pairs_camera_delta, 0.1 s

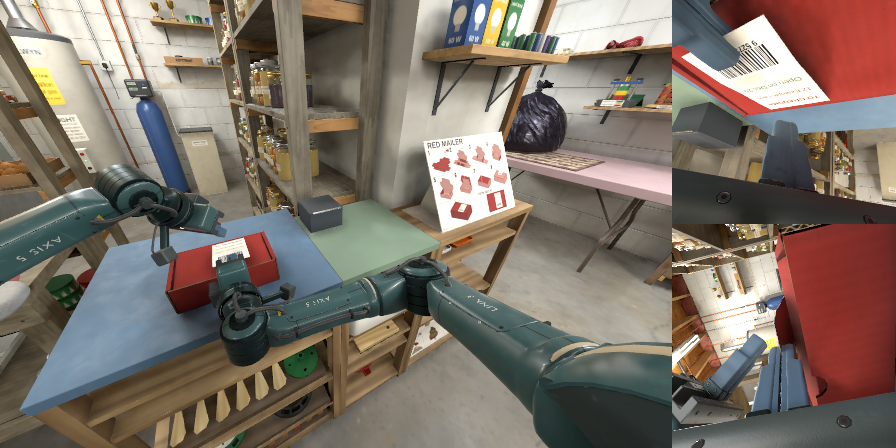R -226 80 490, -47 -39 79, 3 89 45, 0. L -272 18 524, 14 32 94, -98 -11 18, 0. Base. Camera 405, 0 -86 -51

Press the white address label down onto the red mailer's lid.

R: position x=+0 y=+4 z=+3 rotation rx=+0.0 ry=-0.1 rz=-0.1 | L: position x=+6 y=+0 z=+7 rotation rx=+0.3 ry=+0.0 rz=-0.1 grip=+1 | base forward=+0 left=+0 turn_left=+0.0
